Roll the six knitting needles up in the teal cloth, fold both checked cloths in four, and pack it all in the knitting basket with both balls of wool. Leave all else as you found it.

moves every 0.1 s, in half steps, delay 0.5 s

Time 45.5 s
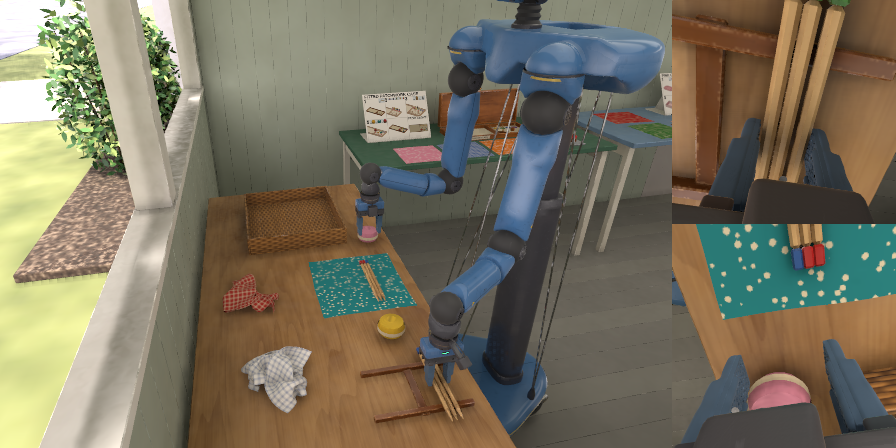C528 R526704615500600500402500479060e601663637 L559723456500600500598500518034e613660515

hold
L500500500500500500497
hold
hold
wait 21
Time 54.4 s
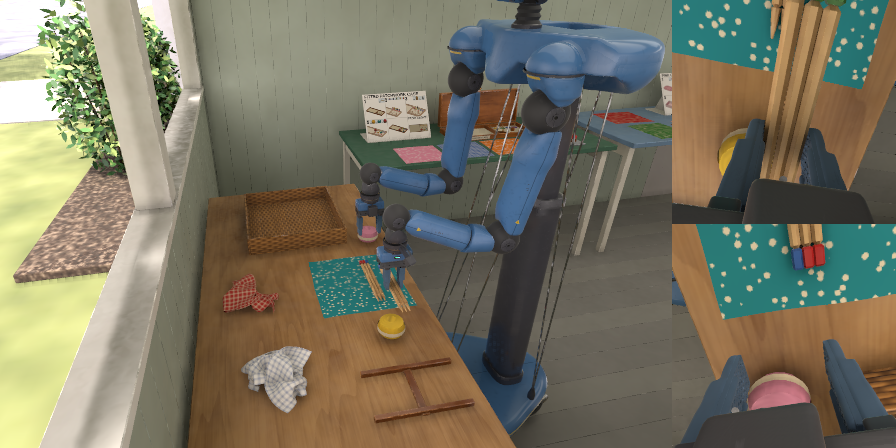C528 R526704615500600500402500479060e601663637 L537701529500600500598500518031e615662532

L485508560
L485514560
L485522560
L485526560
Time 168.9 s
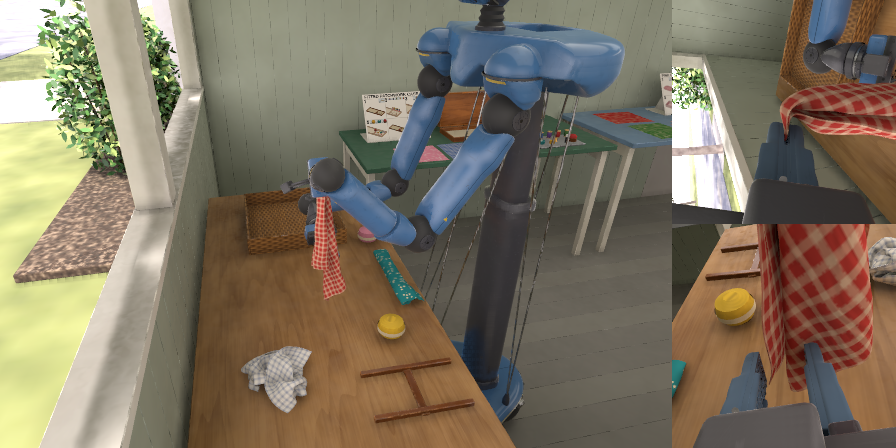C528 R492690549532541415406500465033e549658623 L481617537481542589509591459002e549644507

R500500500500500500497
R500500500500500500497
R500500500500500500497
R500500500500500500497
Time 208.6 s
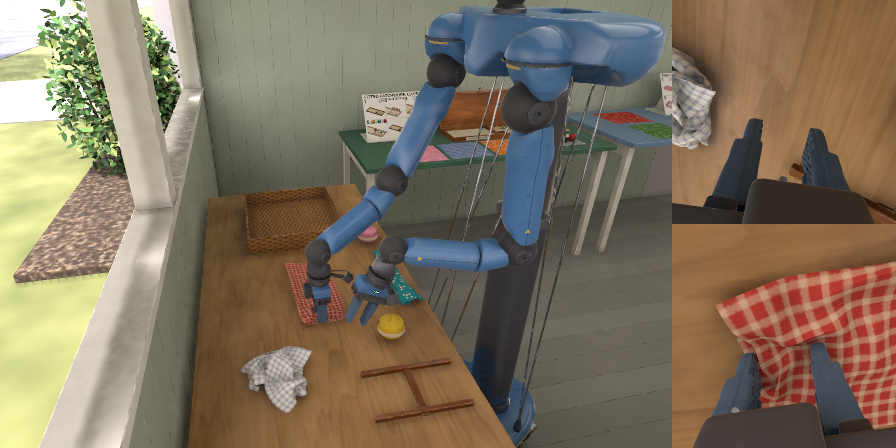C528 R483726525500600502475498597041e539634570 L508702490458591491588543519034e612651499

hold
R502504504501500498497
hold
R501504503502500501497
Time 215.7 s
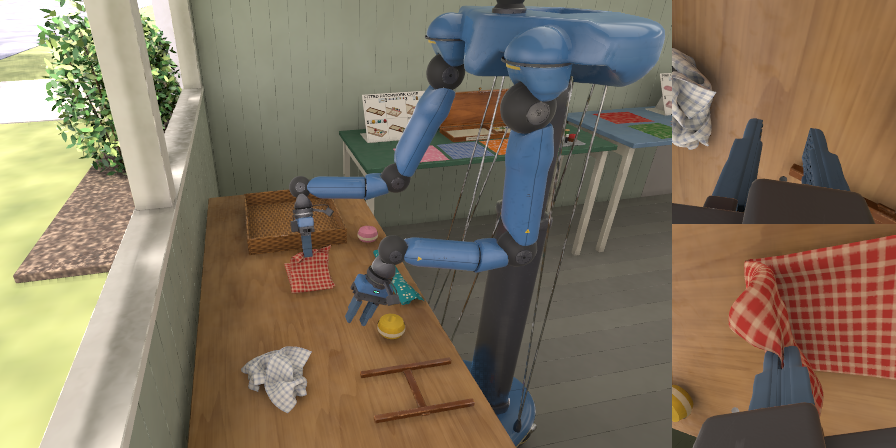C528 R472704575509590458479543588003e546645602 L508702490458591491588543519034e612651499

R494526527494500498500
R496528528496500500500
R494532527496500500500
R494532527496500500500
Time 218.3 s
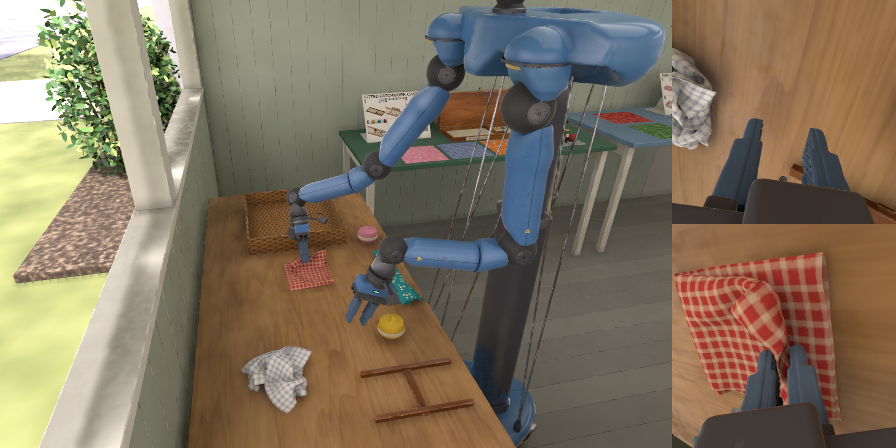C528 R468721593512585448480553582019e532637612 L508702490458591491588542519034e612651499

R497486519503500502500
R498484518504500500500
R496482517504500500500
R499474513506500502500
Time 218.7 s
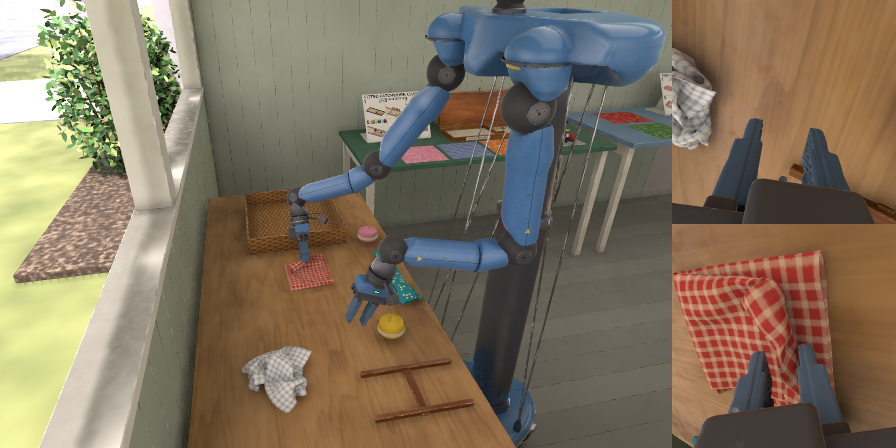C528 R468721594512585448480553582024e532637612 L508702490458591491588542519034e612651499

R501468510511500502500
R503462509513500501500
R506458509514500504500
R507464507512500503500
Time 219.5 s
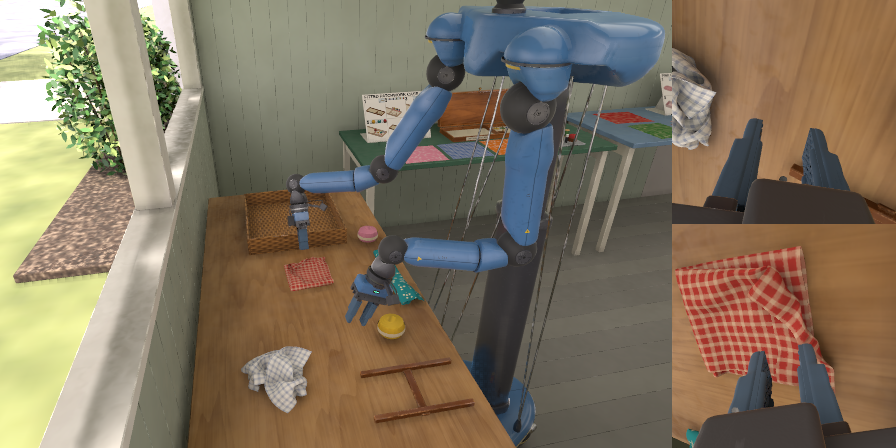C528 R467710601509590458479543588024e538640612 L508702490458591491589542519034e612651499

L495500497503496502500
L491502496506490506500
L486502496506486509500
L483504494510484511500
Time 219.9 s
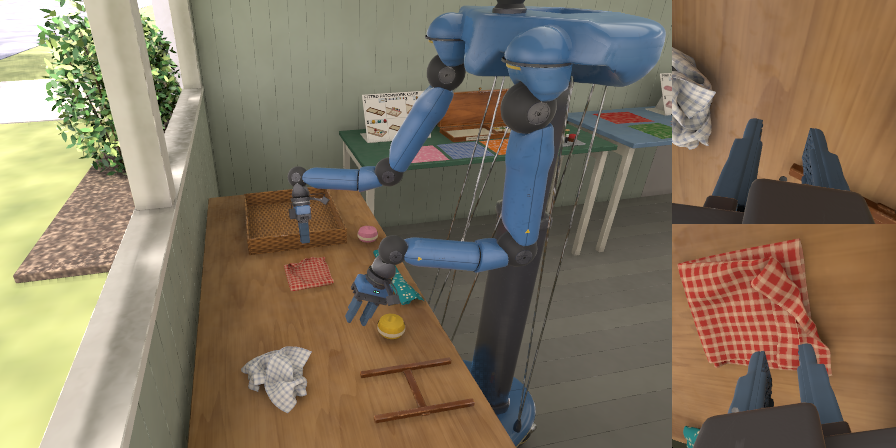C528 R468705602508593463479538590024e542642610 L508702490458591491588543519034e612651499

L479504491511480512500
L476504489513478513500
L474504488512476515500
L474504488514474516500
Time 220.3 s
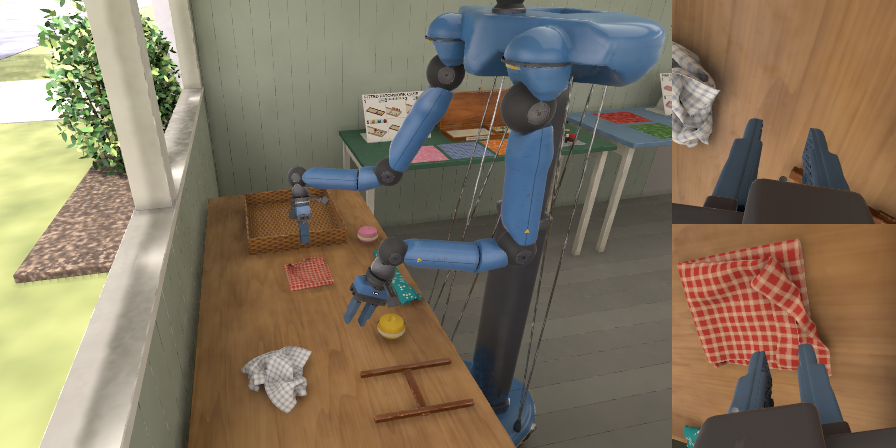C528 R468706602508592463479538590024e541642610 L506702489456589491586545525034e612651499

L474506488514474516500
L474504488514474516500
L474506488514474516500
L473506490514476516500
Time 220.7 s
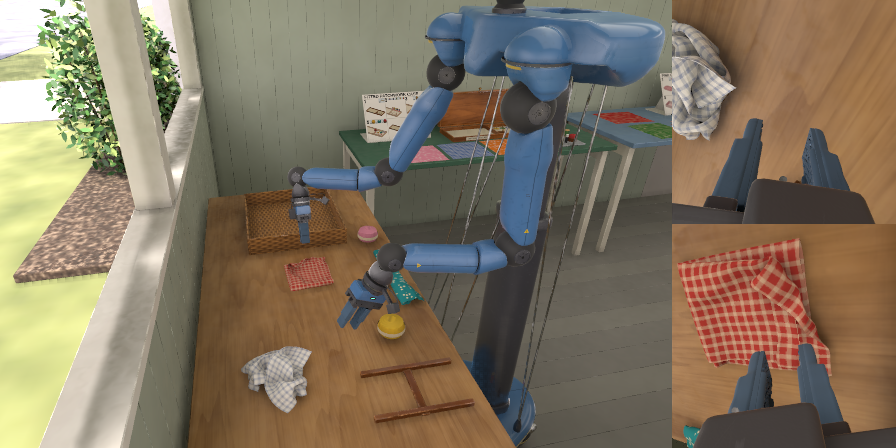C528 R468706602508592463479538590024e541642610 L501703487449586492576549542034e611651499

L475506491514476516500
L479508491513478513500
L481510493513480513500
L479512491516480513500
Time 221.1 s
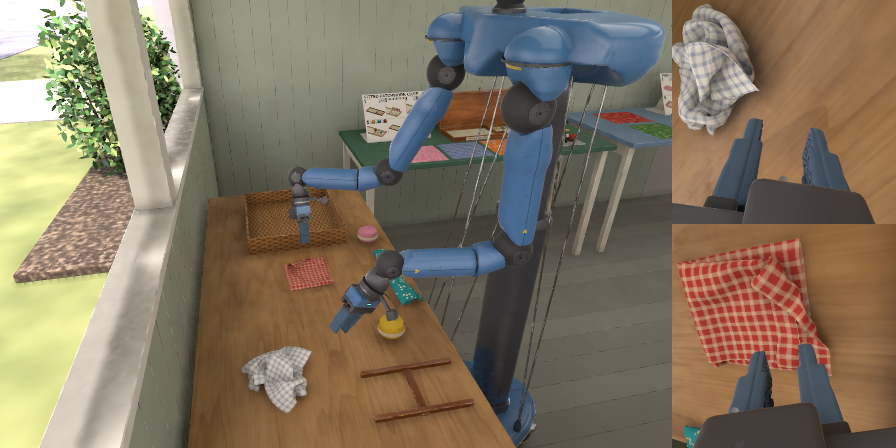C528 R468706602508592463479538590024e541642610 L495705484441580489559552561034e609651499

L479516491518482512500
L478518493517482514500
L480518494516480513500
L482518495517482511500
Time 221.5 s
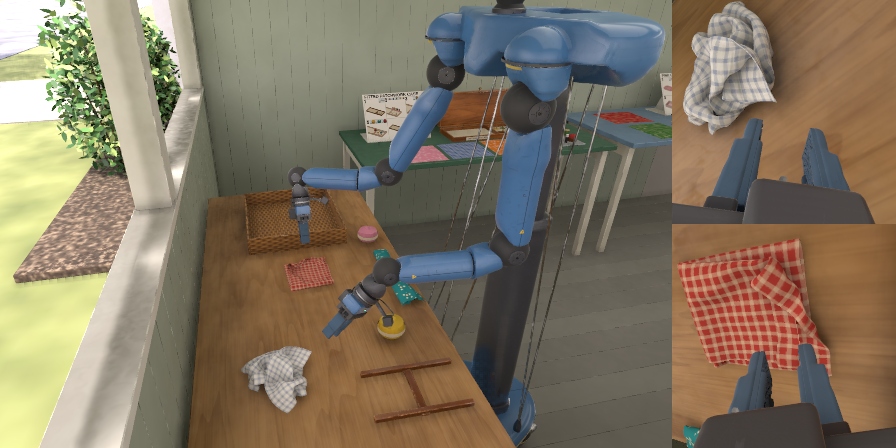C528 R468706602508592463479538590024e541642610 L490706482434574486541551576034e607651499

L482518495515484510500
L484518495512486510500
L489514498509490508500
L492508497508492505500
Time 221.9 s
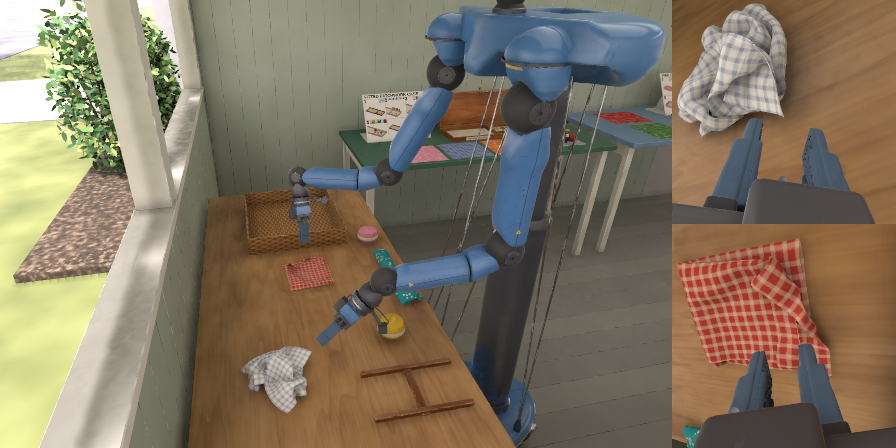C528 R468706602508592463479538590024e541642610 L485710481429569485524543587034e604651499

hold
hold
hold
hold
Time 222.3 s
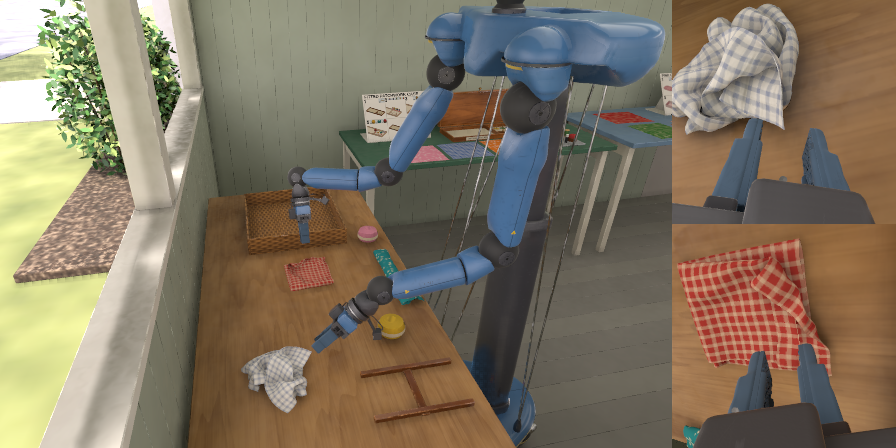C528 R468706602508592463479538590024e541642610 L481715479426565484510535593034e600651498

L496504500
L491508496
L486512496
L483514494
L483514494
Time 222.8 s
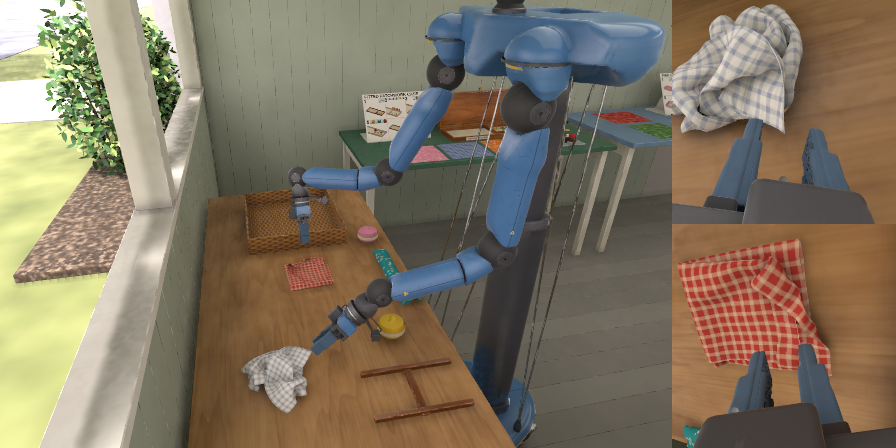C528 R468706602508592463479538590024e541642610 L480715479425564484507532594034e599651498

L484514495
L486512496
L491510496
hold
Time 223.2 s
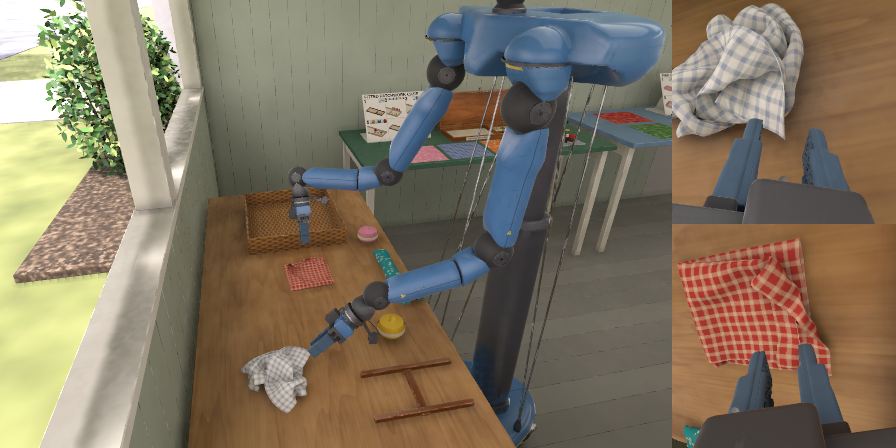C528 R468706602508592463479538590024e541642610 L478717479425564484508532594034e597651498

hold
hold
hold
L497500501
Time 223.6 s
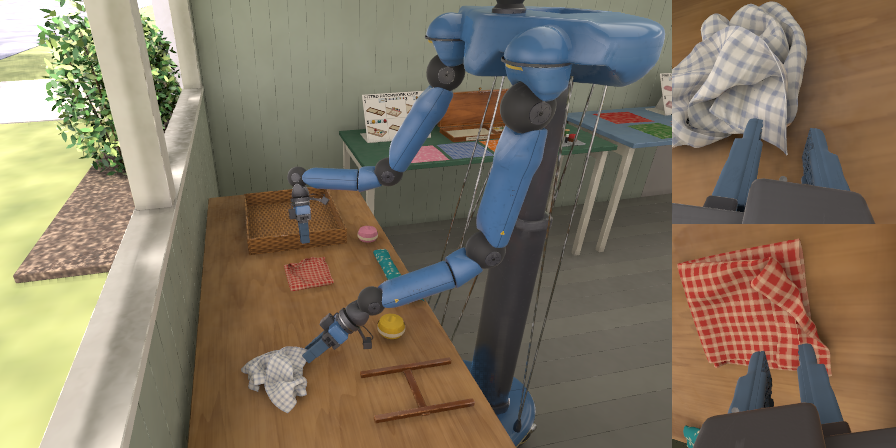C528 R468706602508592463479538590024e541642610 L474720477425564484508532594034e591651497

L496502500500500500497
hold
hold
hold
L500498500500500500497
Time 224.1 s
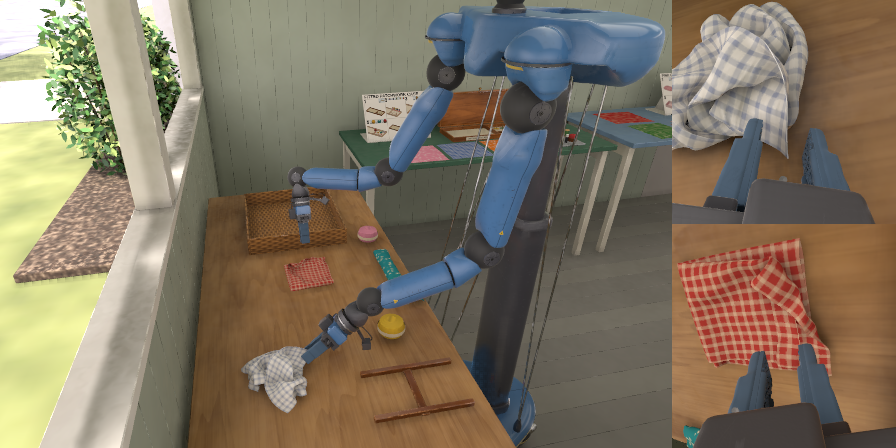C528 R468706602508592463479538590024e541642610 L474721477425564484508532594034e590650497

hold
L500500500500500500497
hold
L500500500500500500497
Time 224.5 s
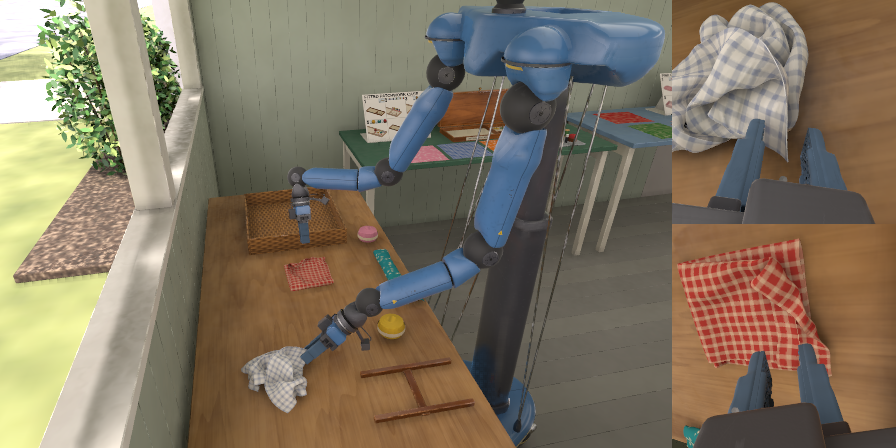C528 R468706602508592463479538590024e541642610 L473721477425564484508532594031e590650497

hold
L500500500500500500497
hold
L502498501500500500497
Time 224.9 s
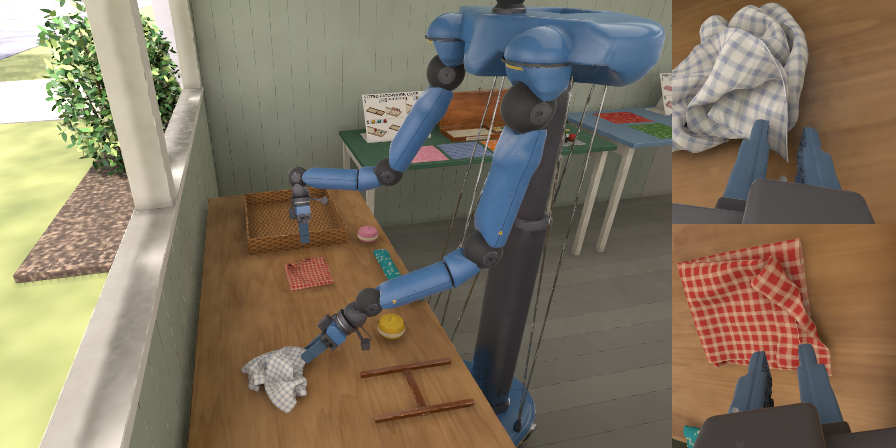C528 R468706602508592463479538590024e541642610 L473721477425564484508532594025e590650497

hold
L500500500500500500497
hold
L500500500500500500497
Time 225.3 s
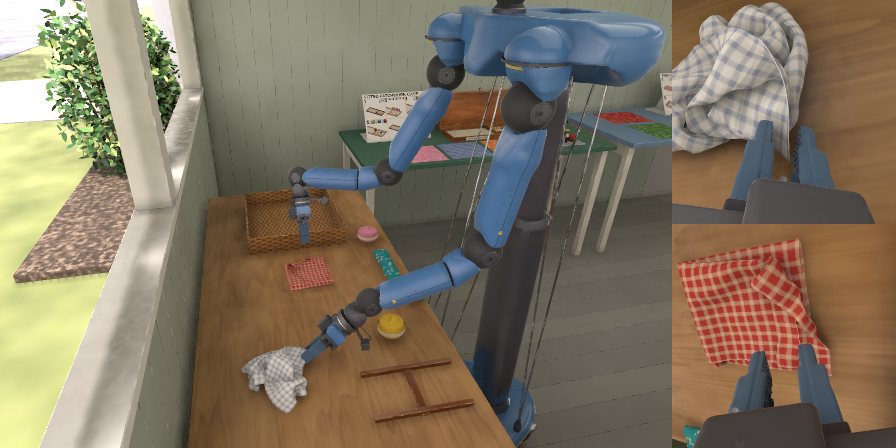C528 R468706602508592463479538590024e541642610 L473721477425564484508532594019e589650497

hold
L500498500500500500497
hold
L500500500500500500497
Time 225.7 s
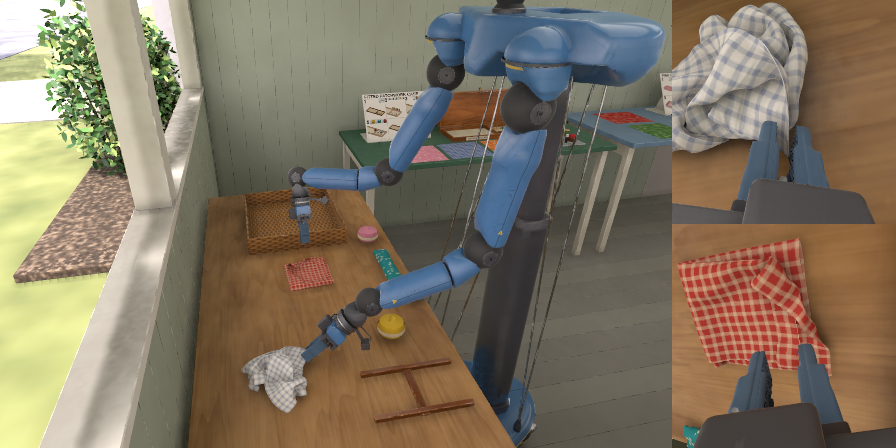C528 R468706602508592463479538590024e541642610 L473721477425564484508532594013e590650497

hold
hold
hold
hold
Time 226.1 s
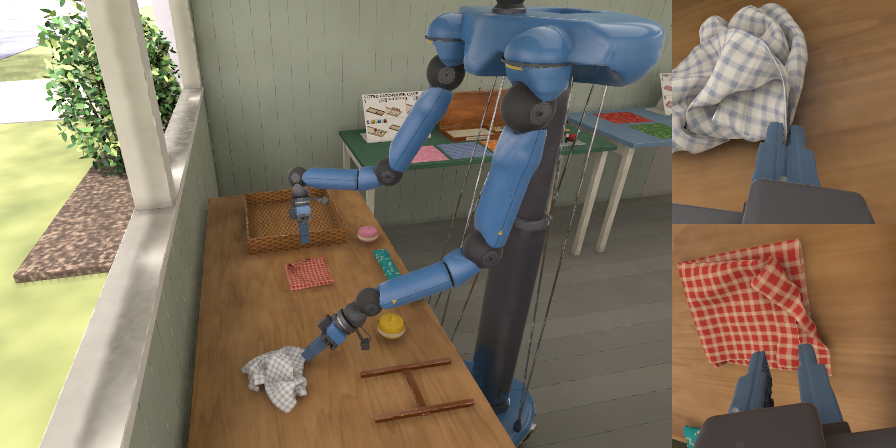C528 R468706602508592463479538590024e541642610 L473721477425564484508532594004e590650497

L498486499500500500507
L494470498
L491458496
L489450495
L486440496
L484434495
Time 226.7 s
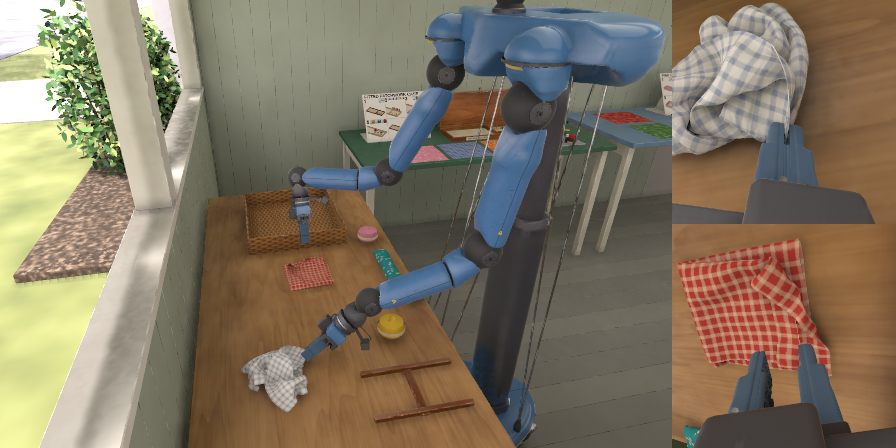C528 R468706602508592463479538590024e541642610 L473721477425564484508532594002e589650497

L486432496
L486432496
L489434498
L494436498
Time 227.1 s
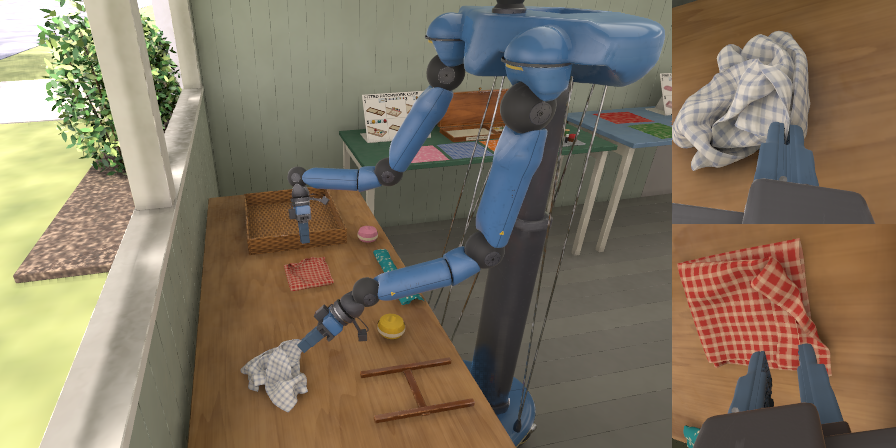C528 R468706602508592463479538590024e541642610 L471711476425565484508532594002e591650497

L497438501
L499440502499498502500
L500442504
L500444507501500503500
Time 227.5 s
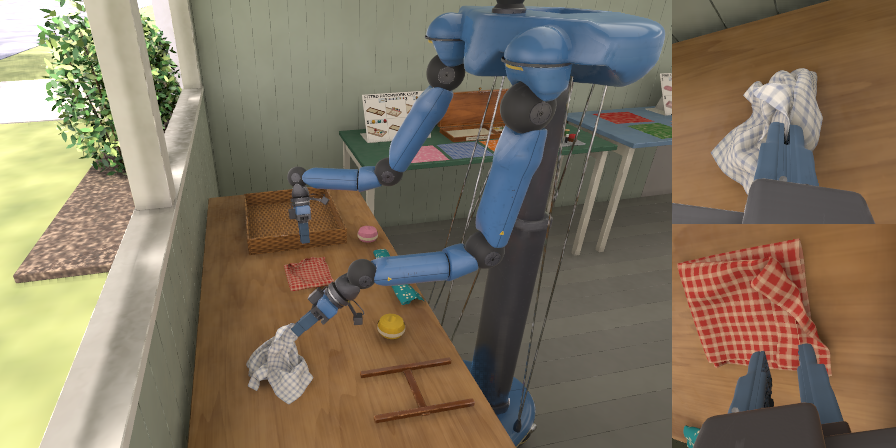C528 R468706602508592463479538590024e541642610 L468696475425565484508532594002e591650497

L502442508500500504500
L502442511
L501442513500500504500
L501442513
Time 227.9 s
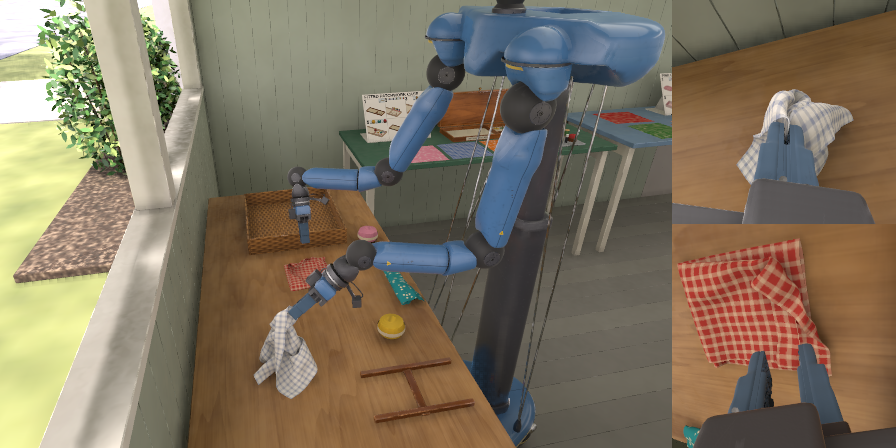C528 R468706602508592463479538590024e541642610 L467682476425564483507533594002e590650497

L503442514500500504500
L502442516498500506500
L502442516498500506500
L504442517498500506500
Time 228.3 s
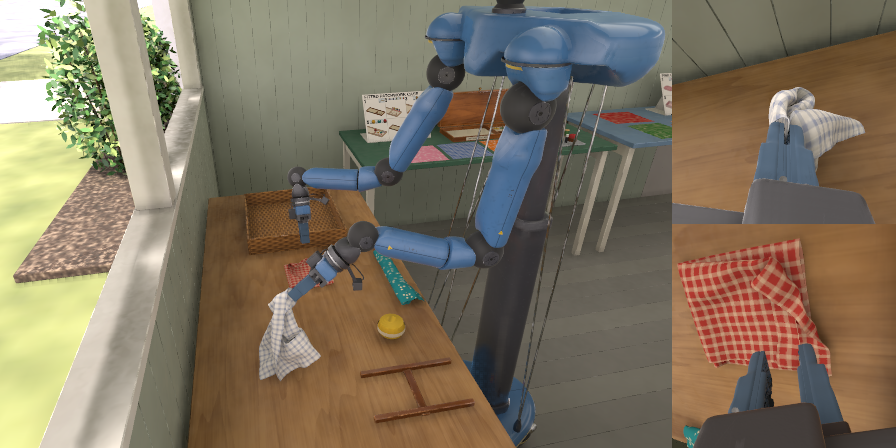C528 R468706602508592463479538590024e541642610 L468669478424562483506533594002e590650497

L504442517
L505444518500500504500
L509444520498500506500
L512442522498500506500
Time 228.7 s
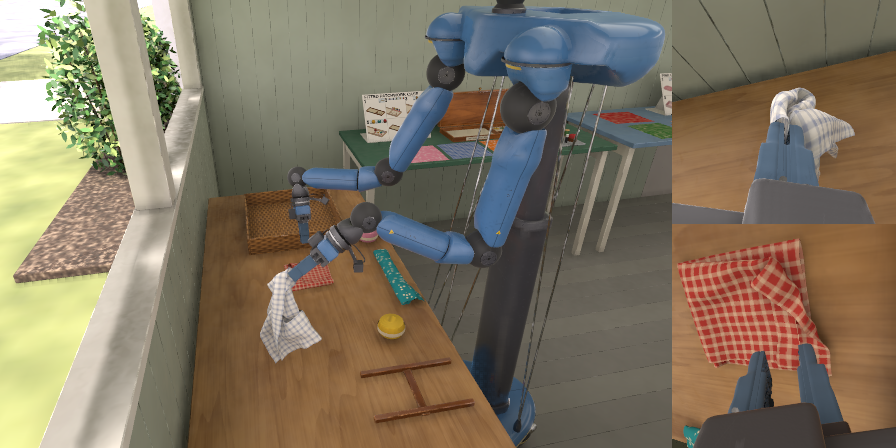C528 R468706602508592463479538590024e541642610 L468656481421559483505534594002e589650497

L518438528498502506500
L523434534499500509500
L527434536499500509500
L528436537497500508500
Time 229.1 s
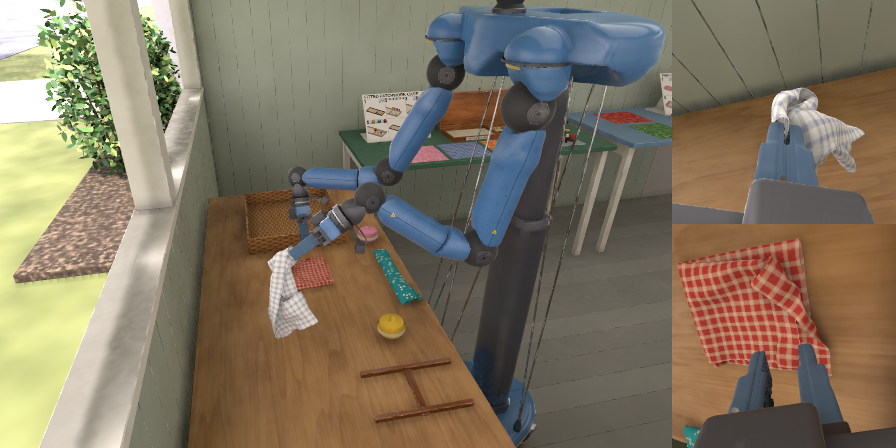C528 R468706602508592463479538590024e541642610 L469644485419556482503535594002e587650498

L528440537497500508500
L529444536499500509500
L527448532500500507500
L524454530498500506500
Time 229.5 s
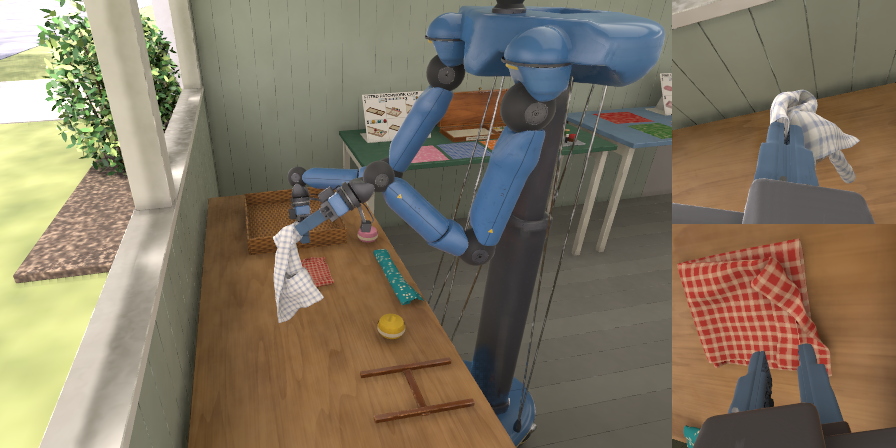C528 R468706602508592463479538590024e541642610 L474629492416551482501536593002e586650499

L518464524
L514476516498500503500
L507488507
hold
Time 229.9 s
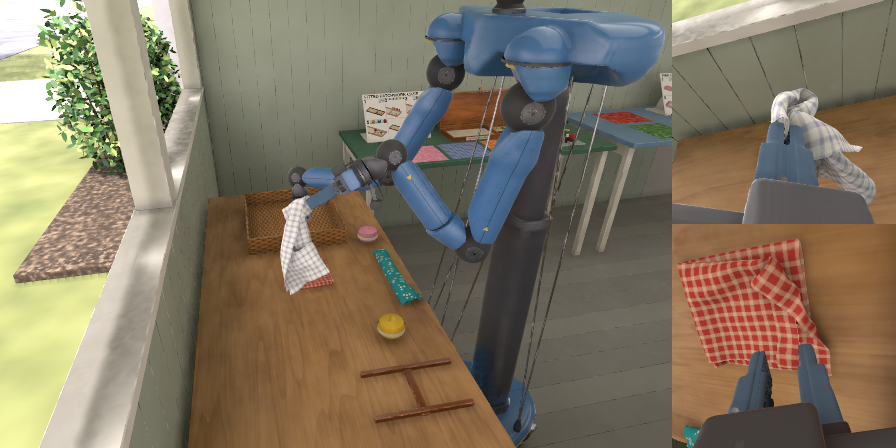C528 R468706602508592463479538590024e541642610 L480616500413545481499537593002e584649501

hold
hold
hold
hold
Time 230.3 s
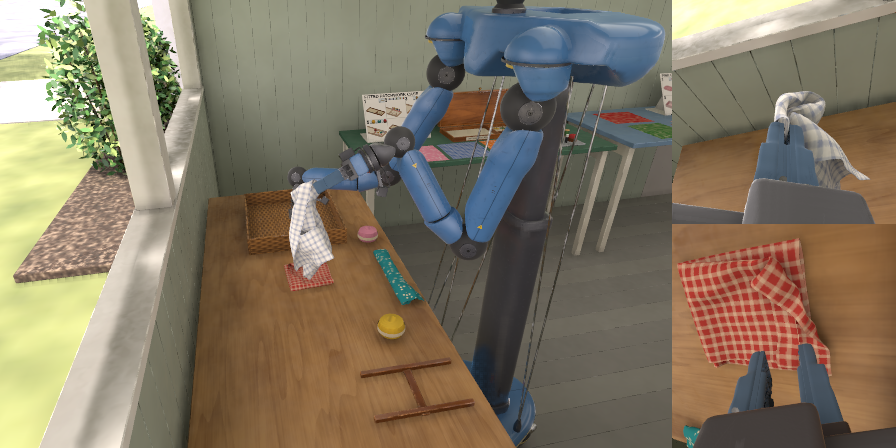C528 R468706602508592463479538590024e541642610 L484609505412542480498539592002e582649504

hold
hold
hold
hold
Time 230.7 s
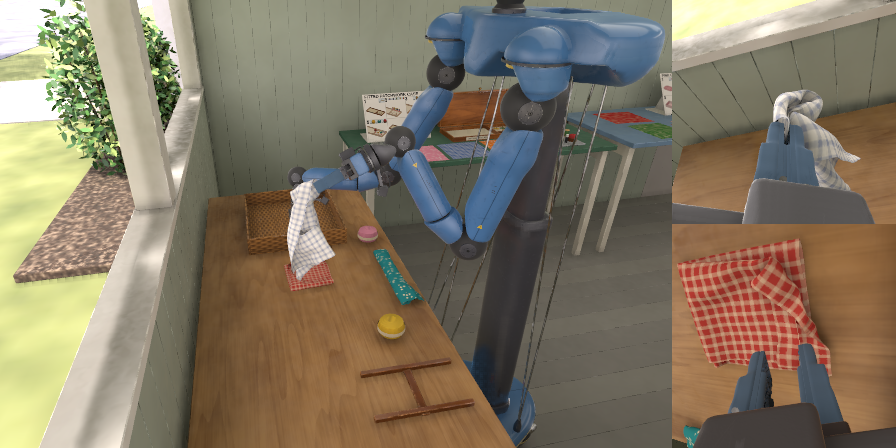C528 R468706602508592463479538590024e541642610 L484609504412542480498539592002e582649504

hold
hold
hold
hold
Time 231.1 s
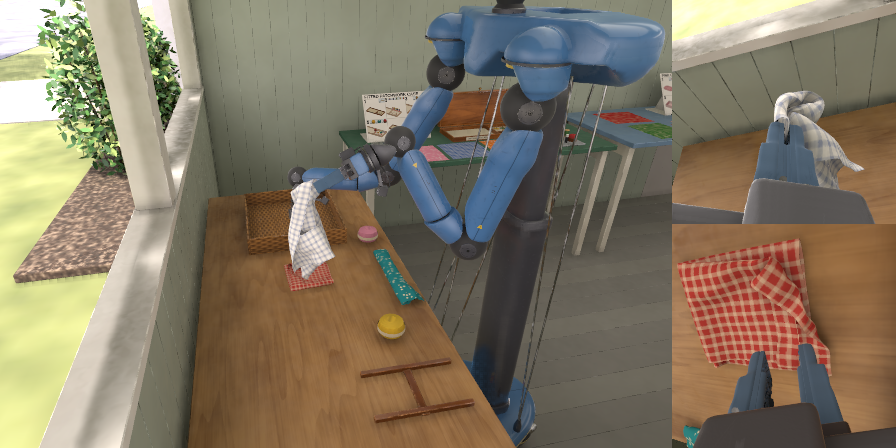C528 R468706602508592463479538590024e541642610 L484609504412542480498539592002e582649504

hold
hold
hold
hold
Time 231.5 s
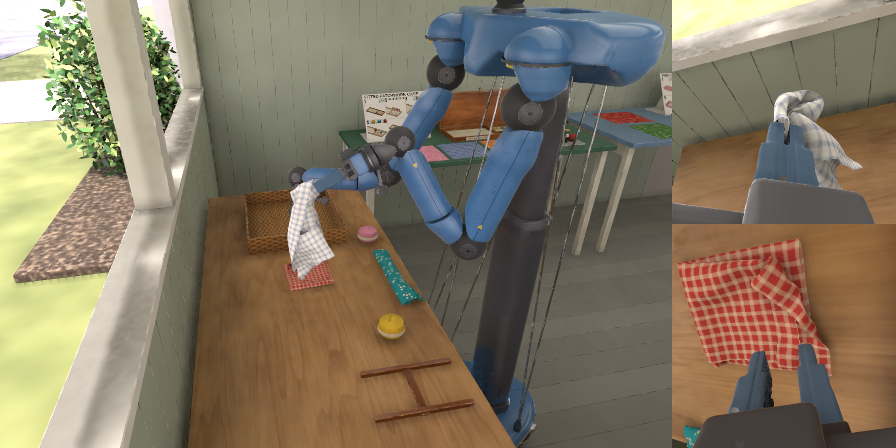C528 R468706602508592463479538590024e541642610 L484609504412542480498539592002e582649504

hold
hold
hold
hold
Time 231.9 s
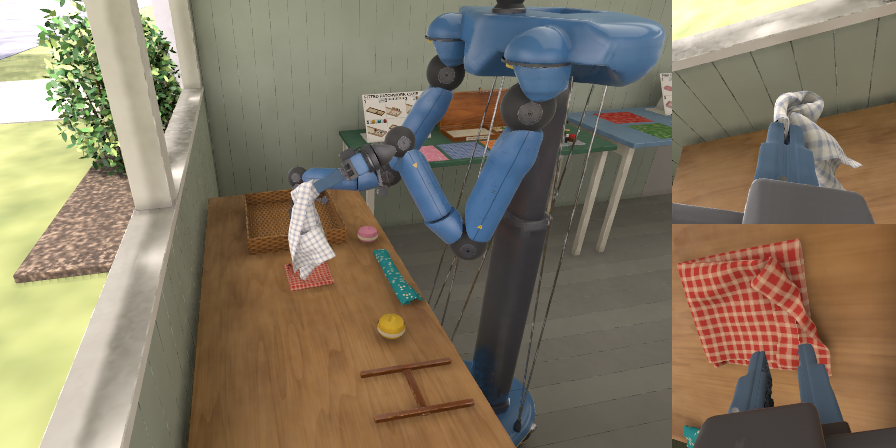C528 R468706602508592463479538590024e541642610 L484609504412542480498539592002e582649504

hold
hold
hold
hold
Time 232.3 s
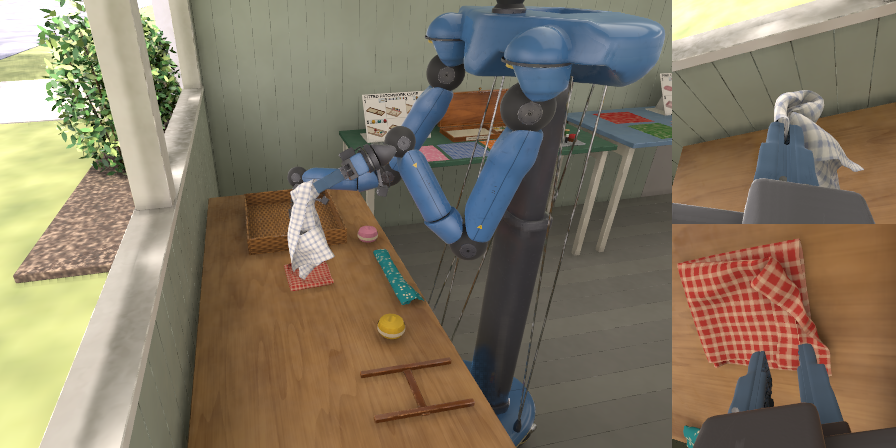C528 R468706602508592463479538590024e541642610 L484609504412542480498539592002e582649504

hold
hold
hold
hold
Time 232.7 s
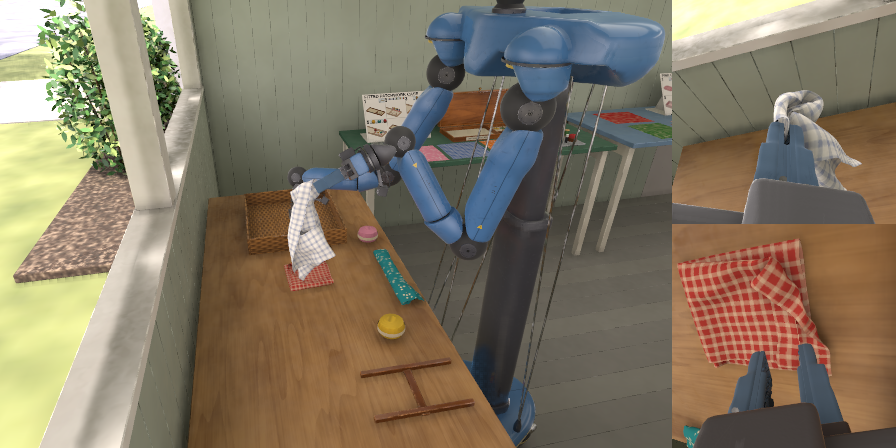C528 R468706602508592463479538590024e541642610 L484609504412542480498539592002e582649504

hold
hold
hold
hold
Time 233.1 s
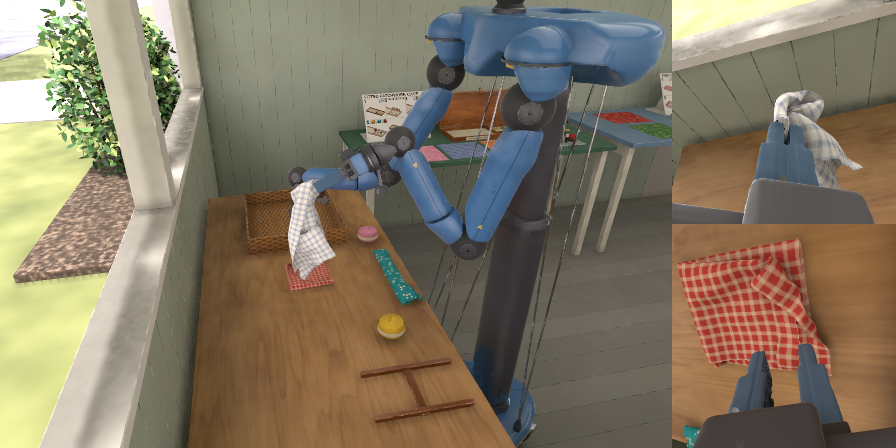C528 R468706602508592463479538590024e541642610 L484609504412542480498539592002e582649504

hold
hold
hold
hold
R501500498502500501503 L500498500502500501500
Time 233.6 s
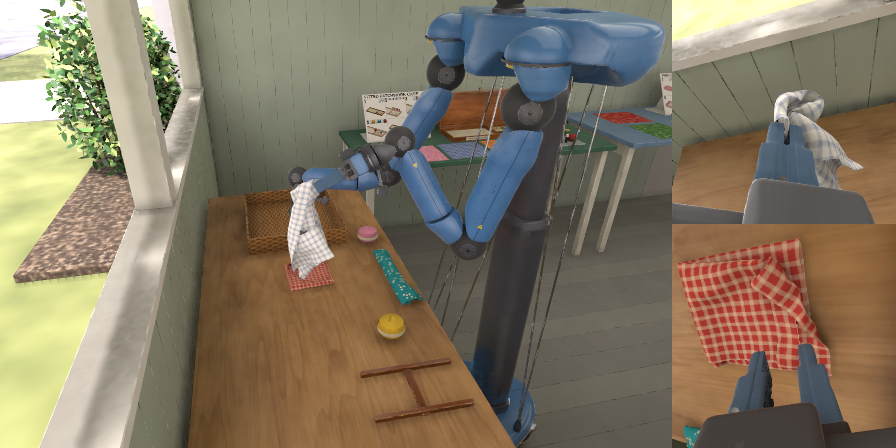C528 R468706602508592463479538590024e541642610 L484609504412542480498539592002e582649504

R505496496501500503500 L499500502504498500500
R509490494498500506504 L499500502507496500500
R511486490498498511500 L498500503508496498500
R513484487497498512500 L497502505511494498500
R517482485496498514500 L497502505513492499500
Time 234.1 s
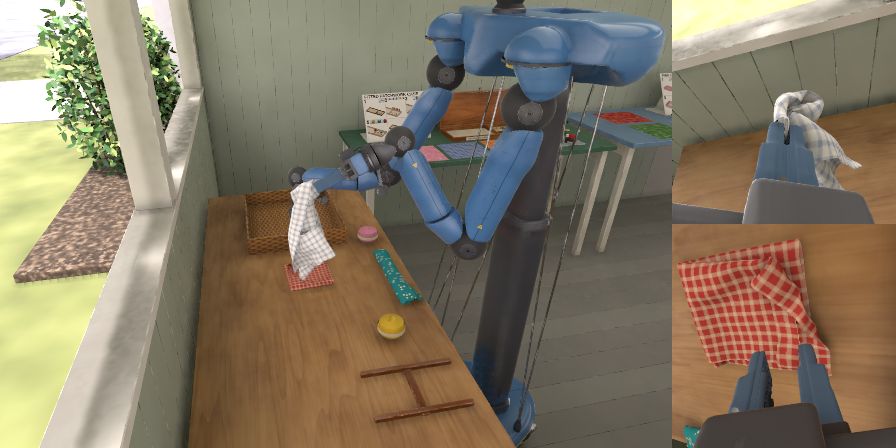C528 R468706602508593463479538590024e541642610 L484609504412542480498539592002e582649504

R518480483496498517503 L496502507514492500500
R521478482496498517500 L496504507517490499500
R521474482495498518500 L496504507518490497500
R520474480496498521500 L496502507518490497500
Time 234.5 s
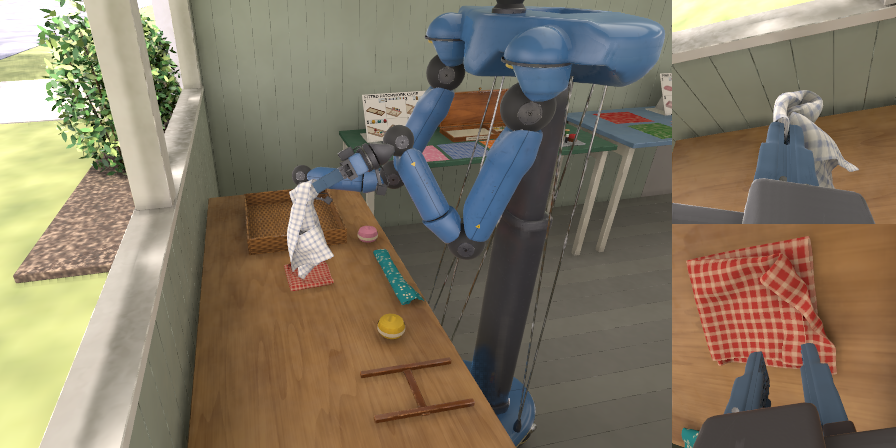C528 R470703600503593462475537590028e546644610 L483609505412544480496533594002e581648504

R523474479496496521504 L495504508518490497500
R524472477494496520500 L495504508520490499500
R525470476494498520500 L495502508521488497500
R523470475496498521500 L493504507521488497500
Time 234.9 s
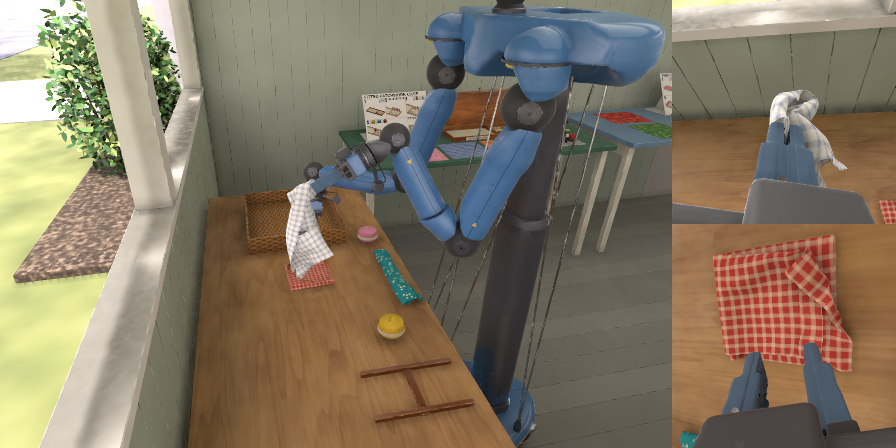C528 R474699596492591460470536588031e556648608 L482610506414547480489522597002e578648505

R523472475496496521504 L493504507520490499500
R522472474495496523500 L495504508520490499500
R522472474496498521500 L496504507518488497500
R522472474494498520500 L496504507518490497500
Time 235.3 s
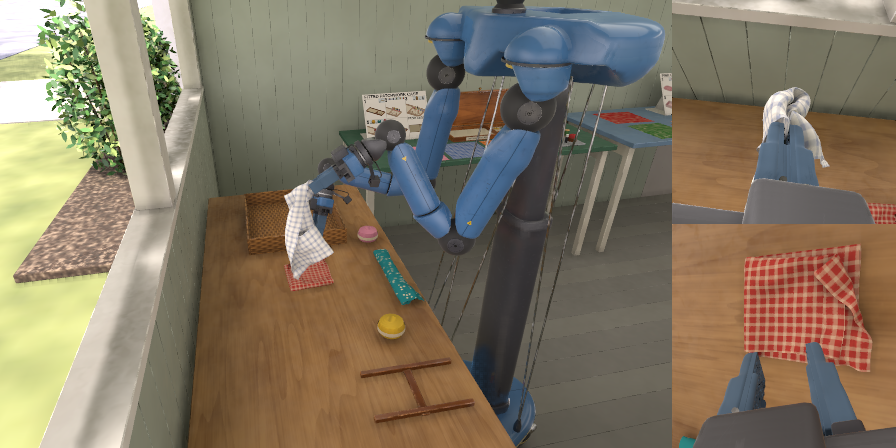C528 R479692592478587456462534586035e569650606 L481611508417551480481507598002e575646507

R522474474494496520500 L496502507518490497500
R521474471495496518500 L497502505518488497500
R519472467495498518500 L496504507517488499500
R520472465496498521500 L496504507517488499500
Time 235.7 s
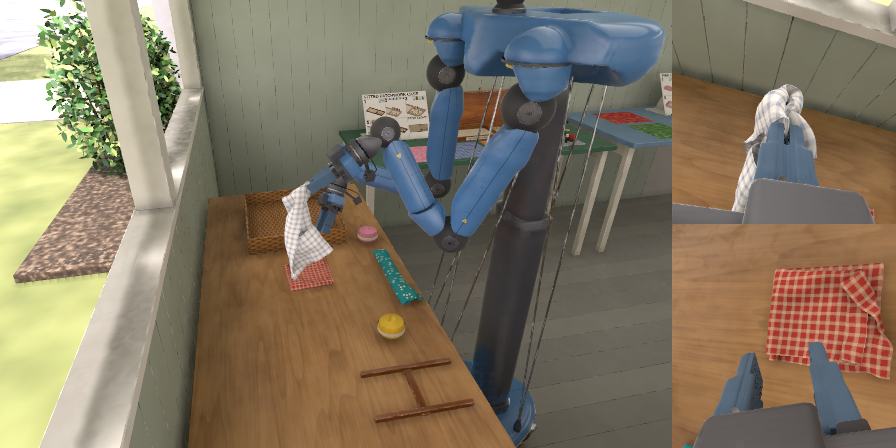C528 R484686586465581453455529584039e582651604 L479612510419556482473492596002e571645508

R522472462496498521500 L497504505517486499500
R524470459496498521500 L497504505517484499500
R524468456495496523500 L497504505517484499500
R524468456495496523500 L497502505519486500500
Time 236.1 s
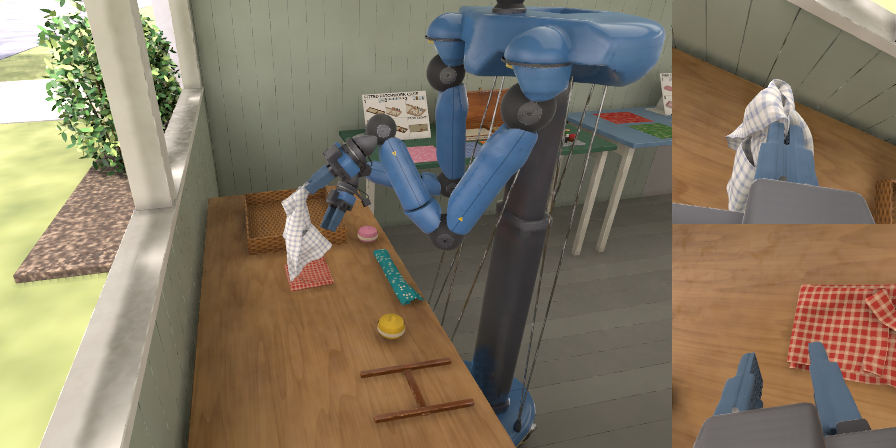C528 R489680580455573449449525582039e593650603 L478613511422560483464480591002e568644508

R525470454495496523500 L497502505520486499500
R523470453495496523500 L495504504518484497500
R522470455493498522500 L495504504517484499500
R522470455494498520500 L497504505517486499500
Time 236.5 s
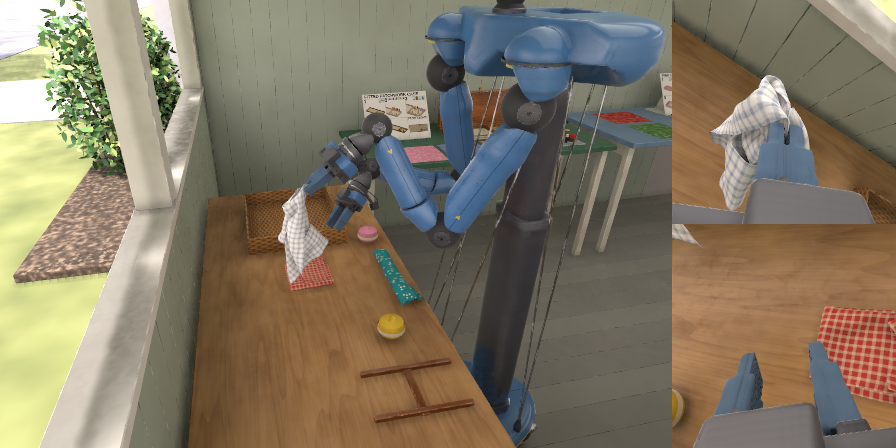C528 R494673571444564447444518581039e604648604 L477614513424562482454468583002e566643509

R523472457497496519500 L497504505517488499500
R520474461495496518500 L497504505514488500500
R518478464496498517500 L498502503514490500500
R516480468497498515500 L498502503512490500500
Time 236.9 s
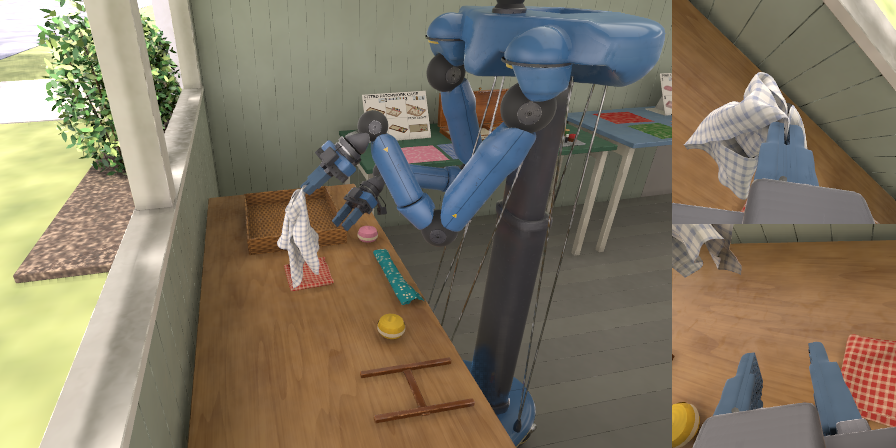C528 R499667561436551443439511579039e614645610 L476615514427566482445457571002e564642510

R514482471497498512500 L498502503510492499500
R511486479496498509500 L498502503507494500500
R508490484497498508500 L499500502506496499500
R504494491 L502500501503498499500
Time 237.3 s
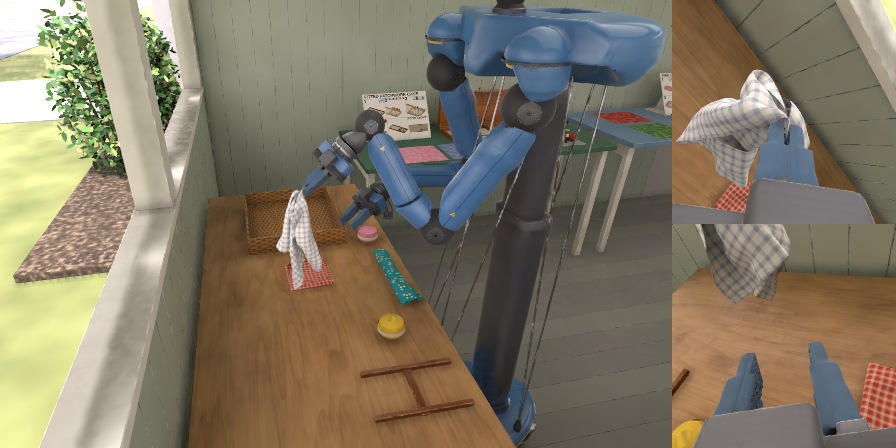C528 R504661552430539440437505577039e617642620 L476616515429568484438449560002e563641511

hold
hold
hold
hold
